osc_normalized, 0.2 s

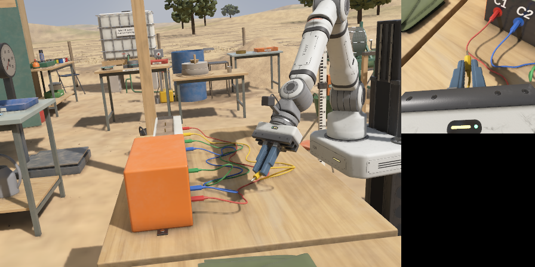R 593 454 90, 62 40 -68, 54 -84 0, 11. Camera 898 1251 431, -19 -94 -27, -97 22 -8

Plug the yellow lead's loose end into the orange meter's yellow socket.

[0.090, -0.141, -0.015, -0.006, -0.020, -0.227, 1.00]
